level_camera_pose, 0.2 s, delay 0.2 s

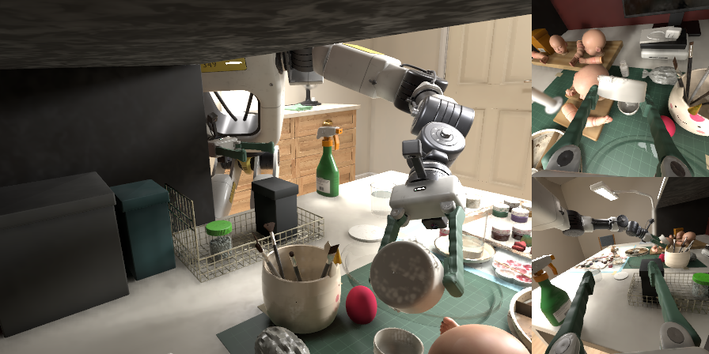R -36 196 972, 77 0 -64, -64 0 -77, 106. L 180 264 408, -41 52 -75, -71 34 62, 82. Camera 377, -1 27 96, 100 5 0
R491549493577500436436500423106 L545566352459552425429534562082

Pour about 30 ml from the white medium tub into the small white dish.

R491549494577500437437500423106 L545560352459551424429535562069
